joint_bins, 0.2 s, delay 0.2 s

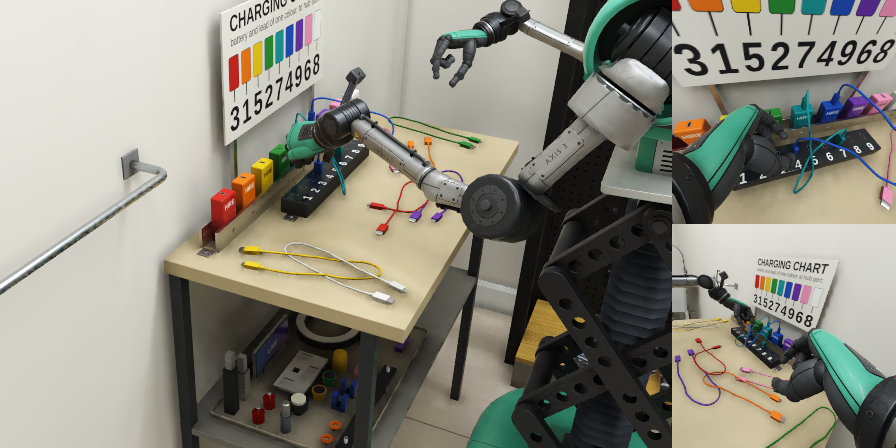R joints 4 39 15 95 100 -73 -37, 460 -303 163, 6 62 -78, 79 45 42, 14, tips 15 27 124, 15 67 126, 6 44 74, -10 40 66, -22 39 60. L joints 32 17 -28 82 38 -51 39, 603 44 84, 4 -62 -78, -100 -7 1, 14, tips 14 -28 124, 15 -69 125, 7 -44 67, -10 -41 60, -22 -40 54. Torso joints 309. Base. Camera 2 1328 744, 34 -80 -50, -91 -42 4

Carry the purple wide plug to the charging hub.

128 128 128 128 128 128 128 37 128 128 128 128 128 128 128 128 128 128 128 128 128 128 128 122 141 133 153 136 117 130 36 128 128 128 128 128 128 128 128 128 128 128 129 128 128 129 128 128 128 128
